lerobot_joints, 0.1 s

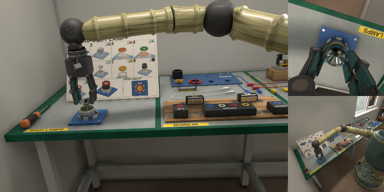R joints 105 -2 80 62 108 88 -80, 829 239 86, 0 0 -100, 62 78 0, 46. Torso joints 398. Base. Camera 62 479 367, 79 -51 -35, -56 -82 -7
{"j1.pos": 105.1, "j2.pos": -2.0, "j3.pos": 79.6, "j4.pos": 61.6, "j5.pos": 108.5, "j6.pos": 88.0, "j7.pos": -79.6, "grip.pos": 41, "t1.pos": 397.5, "forward.pos": 0.0, "left.pos": 0.0, "turn_left.pos": 0.0}

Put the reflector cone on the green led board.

{"j1.pos": 104.9, "j2.pos": -2.0, "j3.pos": 79.5, "j4.pos": 61.7, "j5.pos": 108.4, "j6.pos": 87.8, "j7.pos": -79.5, "grip.pos": 39, "t1.pos": 397.5, "forward.pos": 0.0, "left.pos": 0.0, "turn_left.pos": 0.0}
